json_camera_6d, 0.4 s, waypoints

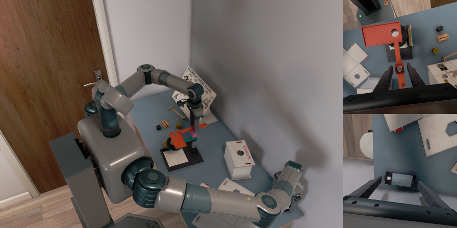R 587 441 1411, 11 72 69, -37 -61 70, 128. L 132 75 1555, 3 74 67, -33 -62 71, 49. Base. Camera 1317, -2 -75 -66
{"right": {"position": [0.587, 0.441, 1.411], "rotation": [-0.921, 0.334, -0.199, -0.373, -0.614, 0.696], "gripper": 0.128}, "left": {"position": [0.132, 0.075, 1.555], "rotation": [-0.942, 0.246, -0.227, -0.333, -0.622, 0.708], "gripper": 0.049}, "base": [0.000, 0.000, 0.000]}

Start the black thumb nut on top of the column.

{"right": {"position": [0.587, 0.441, 1.411], "rotation": [-0.920, 0.337, -0.201, -0.376, -0.609, 0.699], "gripper": 0.128}, "left": {"position": [0.132, 0.060, 1.542], "rotation": [-0.947, 0.236, -0.217, -0.319, -0.624, 0.714], "gripper": 0.049}, "base": [0.000, 0.000, -0.001]}
